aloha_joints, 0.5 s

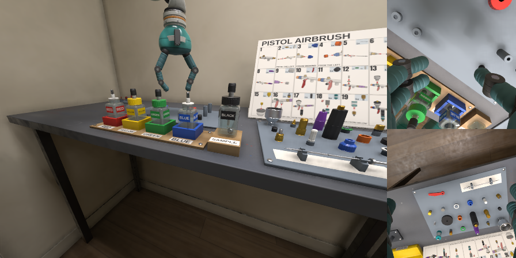R joints 147 71 -74 120 129 -98 -5, 352 -119 259, 0 0 -100, 0 100 0, 126, tips 0 -75 146, 12 74 147, -12 74 147. L joints 129 92 -95 107 -73 86 -1, 486 330 108, -1 0 -100, 75 -66 -1, 52, tips 0 35 146, 12 -34 147, -12 -34 147. Torso joints 359. Base. Head 34 20. Camera 169 53 121, 77 53 -35, 56 -83 0
[2.251, 1.609, -1.650, 1.873, -1.277, 1.499, -0.012, 0.41, 0.000, 0.035, 0.146, 0.012, -0.034, 0.147, -0.012, -0.034, 0.147, 2.566, 1.232, -1.292, 2.092, 2.249, -1.708, -0.080, 1.00, 0.000, -0.075, 0.146, 0.012, 0.074, 0.147, -0.012, 0.074, 0.147, 0.359, 0.000, 0.000, 0.000, 0.599, 0.353]

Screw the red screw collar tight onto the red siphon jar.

[2.187, 1.387, -1.733, 1.471, -1.269, 1.407, 0.869, 0.41, 0.000, 0.035, 0.146, 0.012, -0.034, 0.147, -0.012, -0.034, 0.146, 2.566, 1.232, -1.292, 2.091, 2.250, -1.709, -0.080, 1.00, 0.000, -0.075, 0.146, 0.012, 0.074, 0.147, -0.012, 0.074, 0.147, 0.359, 0.000, 0.000, 0.000, 0.599, 0.353]
